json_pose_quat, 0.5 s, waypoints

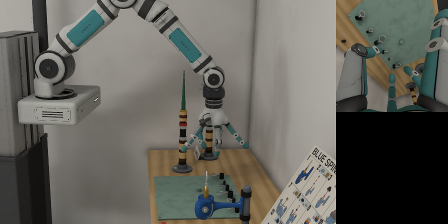R 621 9 170, 2 3 -100, -27 96 2, 69, tips 0 -50 147, 113 -37 129, 23 32 147, -22 31 147, -109 -35 132. Camera 629 -1504 681, -11 96 -25, 99 11 1
{"arm": {"position": [0.621, 0.009, 0.170], "rotation": [0.011, -0.137, 0.990, 0.011], "gripper": 0.069, "thumb": [0.000, -0.050, 0.147], "index": [0.113, -0.037, 0.129], "middle": [0.023, 0.032, 0.147], "ring": [-0.022, 0.031, 0.147], "little": [-0.109, -0.035, 0.132]}}

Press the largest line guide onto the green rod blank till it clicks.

{"arm": {"position": [0.658, -0.014, 0.135], "rotation": [0.000, -0.055, 0.999, 0.002], "gripper": 0.037, "thumb": [0.000, -0.030, 0.146], "index": [0.112, -0.036, 0.130], "middle": [0.015, 0.020, 0.146], "ring": [-0.015, 0.021, 0.146], "little": [-0.113, -0.036, 0.128]}}
